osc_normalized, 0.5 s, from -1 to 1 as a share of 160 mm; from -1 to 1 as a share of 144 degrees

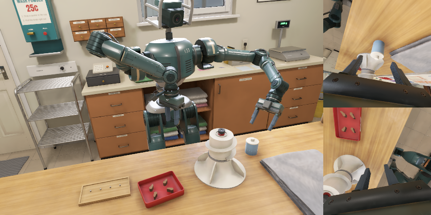R 374 -132 1052, 0 -1 -100, -91 -42 0, 40. L 459 289 966, 21 -59 -78, 94 34 0, 80. Base. Camera 1155 -410 1508, -87 26 -43, 32 95 -7

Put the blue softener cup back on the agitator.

[-0.003, 0.001, 0.000, 0.000, 0.000, 0.000, 0.28, -0.006, 0.009, -0.043, -0.004, -0.001, 0.013, -0.45, 0.000, 0.000, 0.000]
